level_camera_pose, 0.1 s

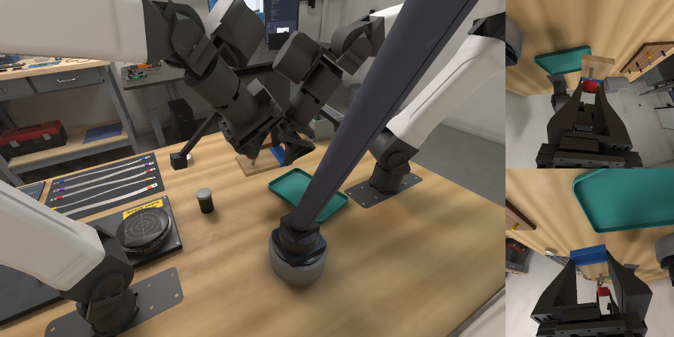R 51 289 451, -59 81 -1, 40 28 -87, 54. L -20 238 391, 45 78 44, -37 -29 88, 24. Camera 385, -4 59 81, 100 6 0
R513572363441581499540528413054 L495560348545578544463471588024

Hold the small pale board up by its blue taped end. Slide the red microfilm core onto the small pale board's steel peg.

R513572363441581499540528413050 L496561349546577544463472588019
